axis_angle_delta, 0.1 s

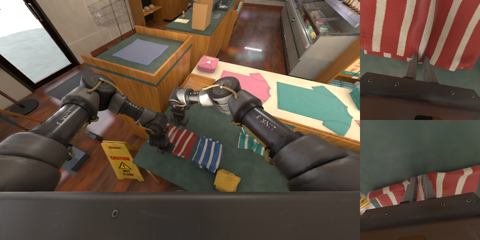R 552 5 814, 0 0 -100, -42 -91 0, 14. L 397 78 815, 15 -7 -99, -42 -91 0, 14. Base. Head 0 54. Camera 122 0 1502, 58 0 -81, 0 -100 0

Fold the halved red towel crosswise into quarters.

right position: 0.1 0.0 -0.1; rotation: 0.13 0.54 -0.83 0.1; gripper: 1.1
left position: 0.0 0.0 -0.2; rotation: 0.25 -0.93 0.25 0.1; gripper: 1.1
base: 0.0 0.0 0.0
head: -0.1 -0.1
